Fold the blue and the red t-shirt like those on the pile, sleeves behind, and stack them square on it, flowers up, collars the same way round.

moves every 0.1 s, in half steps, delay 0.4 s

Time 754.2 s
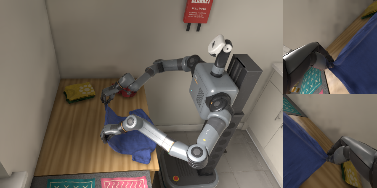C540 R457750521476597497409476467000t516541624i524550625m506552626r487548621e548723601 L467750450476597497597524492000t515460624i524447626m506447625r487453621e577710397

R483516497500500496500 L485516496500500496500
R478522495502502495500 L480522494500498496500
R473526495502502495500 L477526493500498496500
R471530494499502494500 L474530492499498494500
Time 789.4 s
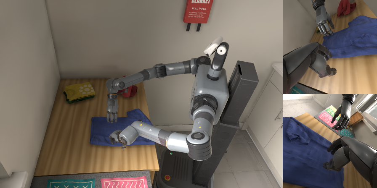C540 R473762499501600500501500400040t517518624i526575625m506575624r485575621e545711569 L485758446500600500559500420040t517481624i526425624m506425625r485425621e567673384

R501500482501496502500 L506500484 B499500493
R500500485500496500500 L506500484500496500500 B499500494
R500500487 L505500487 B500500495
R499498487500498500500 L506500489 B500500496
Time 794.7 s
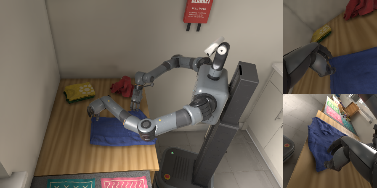C540 R510771537499600501475501403032t517523623i526571625m506571624r485572621e583718616 L440770508500600500547500412032t517477623i526428624m506428625r485429621e520709434

hold
R500504500 L498504501
R502508499 L496508500
R502514499 L493514503
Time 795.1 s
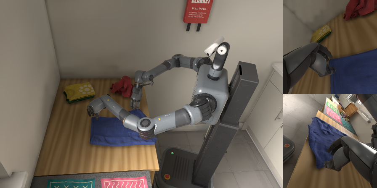C540 R510771539500600500475500403032t517523623i526571625m506571624r485572621e584718617 L439770510500600500546500411032t517477623i526428624m506428625r485429621e520710435

R501520497 L489520505
R501526497 L489526505
R500530500 L493530503
R500532500 L496530500
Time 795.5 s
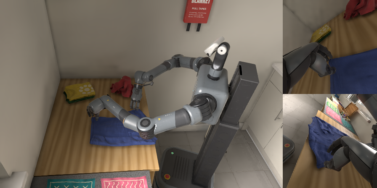C540 R510771539500600500475500403032t517523623i526571625m506571624r485572621e584718617 L439771510500600500546500411032t517477623i526428624m506428625r485429621e520710436

R502530499e501504497 L497528499
R502522499 L500522500
R500514500 L500516500
R500510500 L500510500
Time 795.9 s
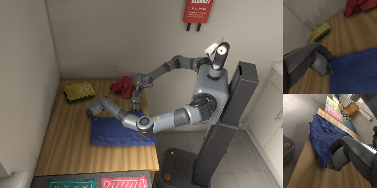C540 R510777539500600500475500403032t517523623i526571625m506571624r485572621e585721616 L437777511500600500546500411032t517477623i526428624m506428625r485429621e520712441

hold
R500504500
hold
Ri500499500r500498500 Lm500500501r500501500
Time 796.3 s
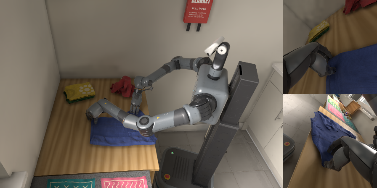C540 R510782539500600500475500403032t517523623i526571625m506571624r485572621e585722615 L436781511500600500546500411032t517478623i526428624m506429624r485429621e520714443

R499504498t500504500i500495500m500496500r500494500 L501508497t500496500i500504500m500504500r500505500
R498504496 L502508495
R498506495i500495500m500496500r501494500 L504510494t500496500m500504500r500505500
R498506495t500504500i500495500m500496500r501494500 L504510494t500496500i500504500m500504500r500505500
R498506495i500495500m500496500r501494500 L502510495t500496500r500505500
R498506495t500504500i500495500m500496500r501494500 L501510493i500504500m500504500r500505500
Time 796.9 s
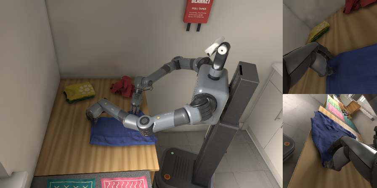C540 R510782538500600500475500403030t517523623i526569625m506570624r486568621e585722615 L436781511500600500546500411030t517477623i526430624m506431624r485431621e520714443

R498508495t500504500i500495500m500496500r501494500 L503510492t500496500i500504500m500504500r500505500
R498508495t500504500i500495500m500496500r501494500 Lr500505500
R498508496t500505500i499495500m500496500r501494500 L502510495t500497500i500504500m500504500r500505500
R498508496t501505500i499494500m500496500r501494500 L503510492t500497500i500504500r500505500
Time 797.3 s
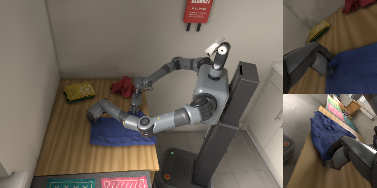C540 R510782537500600500475500403021t517526623i525563625m506565624r486561621e584722614 L437781510500600500546500411021t517473623i525434624m506436624r486438621e520714442

R498510495t501505500i499494500m500496500r501494499 L503510492t500497500i500504500m500503500r500505500
R498510495t501506500i499494500m500496500r500494499 L503510492t500497501i500504501m500503501r500505500
Rt500506500i499494499m500496500 Lt500497501i500504500m500503501r500506500
Rt500506500i499494499m500496501 Lt500497501i499505500m500504501r500505500
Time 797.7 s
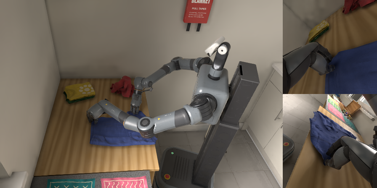C540 R510782536500600500475500403013t516529624i524558625m506560624r487554621e583722614 L438781509500600500546500411013t517468623i525438624m506440624r487443621e520714441

Rm500495500 Lt500495500i499507499m500505500
Rt500501499m500495500 Lt500494500m500505500
Rm500494499 Li499507499m500506499
Rt501513497i500494498m500498499 Lt500498499i499507499m500501500
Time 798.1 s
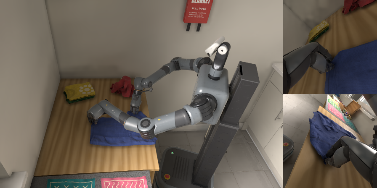C540 R509782535499600500475500403003t516534624i524551625m506555624r487548621e583723613 L438781508500600501546501411005t517464624i524443625m506444625r487450621e521714439

Rt503525492i499488495m500496497 Lt501492498i500504499m500503499
Rt505536484i499482491m500493495 Lt502481494i499510496m500506497
Rt505535483i498480490m500491495 Lt504470488i499514493m500509496
Lt506460481i498520490m500512494
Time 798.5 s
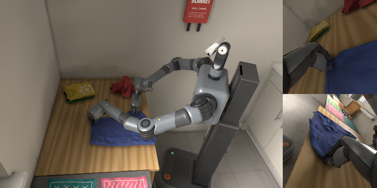C540 R509782535499600500475500403000t516533624i524550625m506550625r487547621e583723613 L438781508500600501546501411001t516464625i524446626m506447625r487452621e521714439

hold
hold
hold
hold
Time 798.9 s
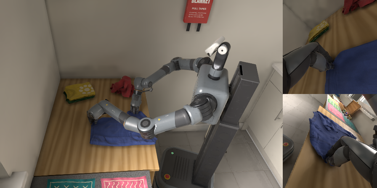C540 R509782535499600500475500403000t516538623i524550625m506551624r487547621e583723613 L438781508500600500546501411000t516464625i524449625m506447625r487452621e521714439

R499502498502500499500 L498508496500500500500
R499494498 L500506496502500499500
R500482496504500500500 L500500496504500500500
R500470491507500501500 L500494496506500499500
R500462487509500500500 L500488496509500500500
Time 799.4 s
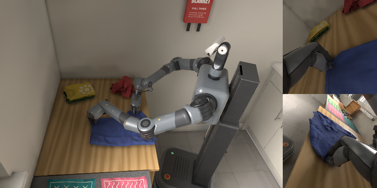C540 R509782535499600500475500403000t516538623i524550625m506551625r487547621e583723613 L438781508500600500546501411000t516462625i524447626m506446625r487452621e521714439

R502460486509500500500 L499484494510500502500
R502462481509500500500 L501484493510500502500
R503466479509500500500 L502484495509500500500
R504466474510500502500 L501488493509500500500
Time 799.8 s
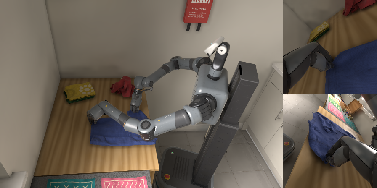C540 R510777534499600504475504403000t516538623i524550625m506551625r487547621e582721614 L438780508500600504546504412000t516462625i524447626m506446626r487452621e521715437

R506468469510500502500 L500488491510500502500
R506472464509500500500 L502490490510500502500e504496480
R506476460509500500500 L501490488509500500500
R506480460509500500500 L501492488509500500500
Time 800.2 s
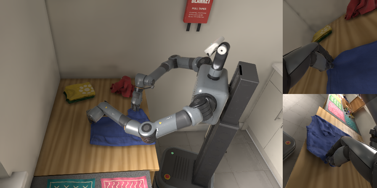C540 R510769530498599511475511404000t516538623i524550625m506551625r487547621e578718613 L438777506498599511546511412000t516462625i524447626m506446626r487452621e523715433

R506482460509500500500 L501494488509500500500
R508484459508500503500 L501494488509500500500
R509488456507500501500 L501494488509500500500
R506492455509500500500 L503496488509500500500
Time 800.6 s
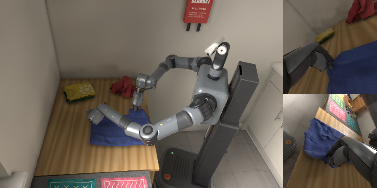C540 R511763522498598518475517405000t516538623i524550625m506551625r487547621e572716609 L438774504497598518546517413000t516462625i524447626m506446626r487452621e524714429

R506494455509500500500 L501498488510500502500
R506498455509500500500 L500500487510500502500
R508504455509500500500 L502500486509500500500
R508506455508500503500 L501500488509500500500
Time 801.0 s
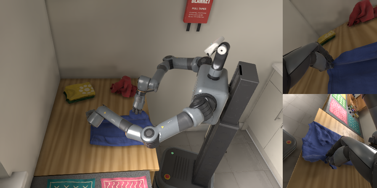C540 R513760514497597524474523406000t516538623i524550625m506551625r487547621e566714603 L439773502497597525546523414000t516462625i524447626m506446626r487452621e525716426

R507508457508500503500 L501502488509500500500
R507510457509500500500 L501502488510500502500
R507512457509500500500 L501502488510500502500
R507518457510498502500 L501504488509500500500
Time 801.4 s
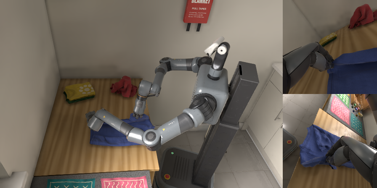C540 R514760504496595531474529408000t516538623i524550625m506551625r487547621e559714594 L439773499496595531546530416000t516462625i524447626m506446626r487452621e527717424

R506524460510500502500 L501506488509500500500
R506528464510500502500 L502508490510500502500
R506530469510500502500 L501510493512500501500
R506534475510500502500 L501512493512500501500
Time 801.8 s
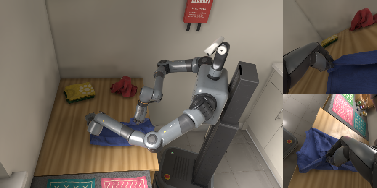C540 R516763495495592538474535410000t516538623i524550625m506551625r487547621e554713584 L439773497495592538546536419000t516462625i524447626m506446626r487452621e529720422

R503534479510500502500 L501510493512502501500
R501534484509500500500 L501510493510500502500
R501534488509500500500 L501508497509500500500
R501526493505500502500 L500508500507500501500
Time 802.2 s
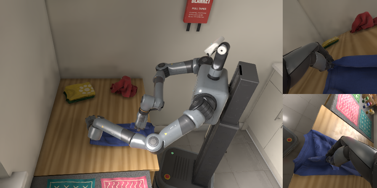C540 R517769488494589545473542413000t516538623i524550625m506551625r487547621e551714574 L439775495494589545545543422000t516462625i524447626m506446626r487452621e531723422

R503518497503500501500 L500504500
R502510499
L500500500
hold
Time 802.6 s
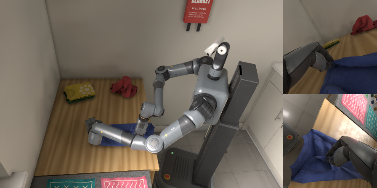C540 R517776485493585551473548417000t516538623i524550625m506551625r487547621e551715567 L439777494493585552545549425000t516462625i524447626m506446626r487452621e532726424

hold
hold
hold
hold
hold
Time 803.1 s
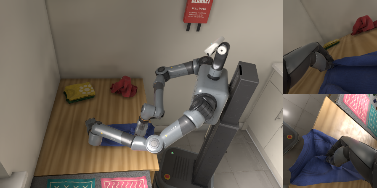C540 R517778485493585552473548417000t516538623i524550625m506551625r487547621e551716566 L439778494493585552544550425000t516462625i524447626m506446626r487452621e533727424

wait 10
R500500500502500499500
hold
hold
hold
hold
R501498502496500500500 L500500500497500499500
R499498503491500500500t505526488i499485493m500495496r500504501 L500498500493500499500t505469486i499516492m500509495r500497500
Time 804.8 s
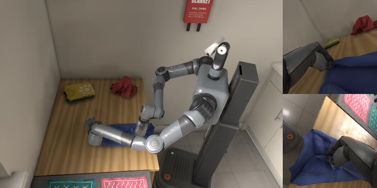C540 R517778484493585553473549417000t516538623i524550625m506551625r487547621e551716565 L439778494493585552544550425000t516462625i524447626m506446626r487452621e533727424

R497498503487498500500t502506497i500503499m500508499r499514502 L501496502487502500500t502491495i500499498m500496498r499486501
R496496506484498499500t501486500i502517501m500518501r498524501 L501496502481502498500t501513499i502484500m500482500r498474502
R496494506479500497500t501480501i502520500m500521500r498519500 L501496502479500497500t501520500i502481500m500486499r498482500
R496494506477500497500t501477501i502518499m500515500r499511499 L501496502477500497500t501524500i502480499m500485499
R496494506475500498500t500489501i501511499r499507499e515510542 L499496503475502498500t500512500i501491499m500493499r499495498e483466497
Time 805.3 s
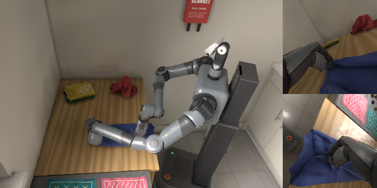C540 R517778485493587549474546415000t516539623i524551625m506552624r487549621e551717567 L439778494493587549545547424000t516462624i524446625m506445626r487451621e532726424

R494496507474498496500m500502500 L502496504474502496500t500503500m500496500
R494496507474498496500t500501500i500502500 L501496502474502496500i500501500
R494494507474500496500r500501500 L501496502475502498500
R497496508474500496500 L501496502475500498500
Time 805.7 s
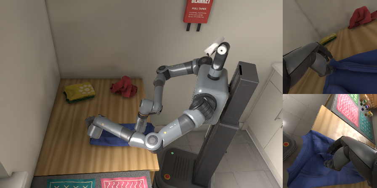C540 R516777485495594534475532409035t517520623i526571625m506573624r485570621e554719574 L439777494496594534545532417036t517480624i526426625m506428624r485430621e530722422

R494496507475498498500 L502496504474500496500
R494496507475498498500 L500494504474502496500
R494496507476500496500 L499496503475502498500
R496498506478500495500 L501498502477502497500
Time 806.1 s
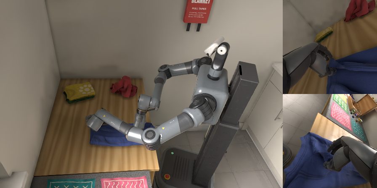C540 R515776486498599515477514404038t517520624i526574624m506574624r485574621e558722583 L440777494498599516544515412038t517481624i526426624m506426625r485426621e527715423

R496498506479500498500 L501498502479502498500
R497498503485500500500 L501498502485500500500
R499500503490498498500 L501498502491500500500
L500498500495500498500
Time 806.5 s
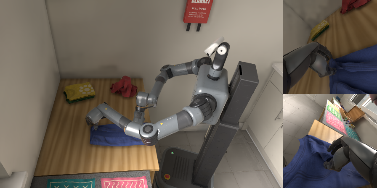C540 R514775487500600496478497403038t517520623i526574624m506574624r485574621e563726589 L440776494501600496544497410038t517480624i526426624m506426625r485426621e523711427

hold
L500500500
hold
hold
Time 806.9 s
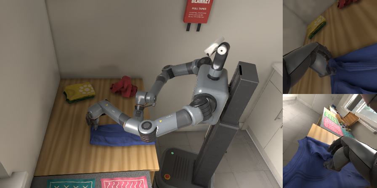C540 R514775487502599486479487403038t517520623i526574624m506574624r485574621e566728592 L440775494502599487543487411038t517480624i526426624m506426625r485426621e521709430

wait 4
R498500495496500502500 L502500495498502501500
R493504490494498501500 L504502489497504499500
R491506484493496499500 L508504483495506498500
R490508478491496500500 L507504477493508499500
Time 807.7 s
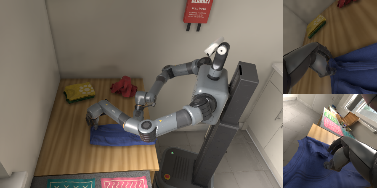C540 R514775487502599487479487403038t517520623i526574624m506574624r485574621e566728592 L440776494502599486543486411038t517480624i526426624m506426625r485426621e521709431

R493506470493498499500 L508504470495506498500
R498504466496498500500 L511504466
R502502462 L509504463
R503504459 L507502462
